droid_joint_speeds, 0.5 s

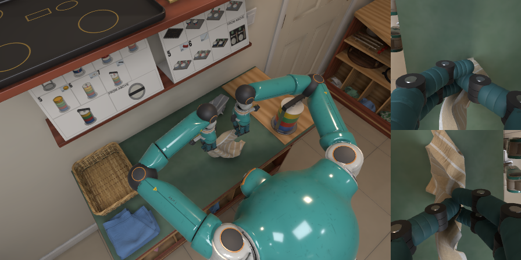R joints 89 53 -58 114 97 -101 -96, 393 -114 230, 0 -1 -100, -100 6 0, 0, tips 0 -5 144, 12 4 145, -12 4 147. L joints 93 42 -61 106 -86 99 85, 403 47 227, 1 -1 -100, 100 2 1, 0, tips 0 8 142, 12 9 142, -12 -1 145. Torso joints 480. Base. Camera -31 357 1148, 48 -29 -83, -55 -84 -3

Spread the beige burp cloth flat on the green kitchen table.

[0.35, -0.26, -0.14, -0.28, 0.15, 0.02, 0.03, 1.00, 0.000, 0.000, 0.000, 0.000, 0.000, 0.000, 0.000, 0.000, 0.000, 0.08, 0.42, 0.03, 0.11, 0.24, 0.02, -0.25, 1.00, 0.000, 0.000, 0.000, 0.000, 0.000, 0.000, 0.000, 0.000, 0.000, 0.000, 0.000, 0.000, 0.000]
